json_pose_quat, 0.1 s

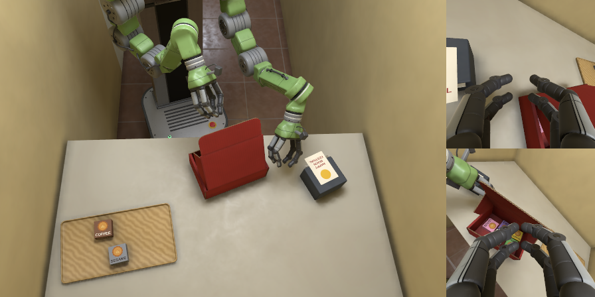R 545 -22 292, 77 12 -62, 46 -78 43, 2, tips 19 -10 146, 18 9 147, -18 7 147, -18 -11 147. L 713 181 128, 62 -36 -70, -15 -93 34, 28, tips 18 22 146, 18 -22 146, -18 -22 147, -18 22 147. Base. Camera 1113 -237 1288, -40 18 -90, 33 94 5
{"right": {"position": [0.545, -0.022, 0.292], "rotation": [0.092, 0.841, 0.322, 0.425], "gripper": 0.002, "thumb": [0.019, -0.010, 0.146], "index": [0.018, 0.009, 0.147], "middle": [-0.018, 0.007, 0.147], "ring": [-0.018, -0.011, 0.147]}, "left": {"position": [0.713, 0.181, 0.128], "rotation": [0.190, 0.921, -0.009, 0.340], "gripper": 0.028, "thumb": [0.018, 0.022, 0.146], "index": [0.018, -0.022, 0.146], "middle": [-0.018, -0.022, 0.147], "ring": [-0.018, 0.022, 0.147]}, "base": [0.000, 0.000, 0.000]}

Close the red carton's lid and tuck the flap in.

{"right": {"position": [0.551, -0.011, 0.295], "rotation": [0.100, 0.836, 0.330, 0.426], "gripper": 0.000, "thumb": [0.019, -0.005, 0.146], "index": [0.018, 0.004, 0.147], "middle": [-0.018, 0.004, 0.147], "ring": [-0.018, -0.006, 0.147]}, "left": {"position": [0.749, 0.155, 0.126], "rotation": [0.253, 0.921, -0.029, 0.296], "gripper": 0.045, "thumb": [0.018, 0.031, 0.146], "index": [0.018, -0.030, 0.146], "middle": [-0.018, -0.030, 0.147], "ring": [-0.018, 0.030, 0.147]}}
